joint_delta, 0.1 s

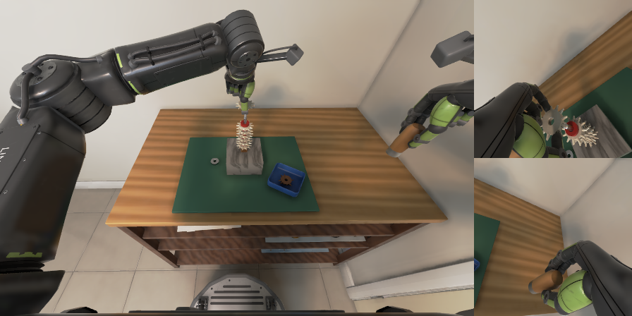R joints 133 82 -97 129 -98 100 -114, 370 -360 1110, 0 1 -100, 91 -41 0, 20, tips 14 28 124, 23 65 126, 6 61 125, -10 43 56, -22 42 51. L joints 101 11 -84 84 65 -88 70, 554 -26 1060, 0 1 -100, -100 2 0, 24, tips 17 -20 107, 16 -75 108, 6 -45 63, -10 -43 56, -22 -41 51. Torso joints 383. Base. Head 0 49. Camera 100 -3 1349, 66 0 -75, 0 -100 0

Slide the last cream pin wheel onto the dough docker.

R500500500500500500500485t503522493i498482494m500495498r500500500l500500500 L480504492512484515503485t500494498i502507498m500500500r500500500l501500500 B500500500 E500500
